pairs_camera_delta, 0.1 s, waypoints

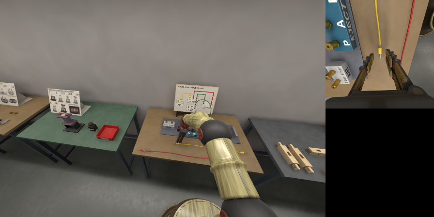R 150 282 1001, -12 73 68, -15 66 -73, 40. Base. Camera 961, 0 -74 -67

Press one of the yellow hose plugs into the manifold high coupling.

position x=+5 y=+26 z=+23 rotation rx=-0.6 ry=-0.1 rz=-0.7 grip=-8 | base forward=+0 left=+0 turn_left=+0.0
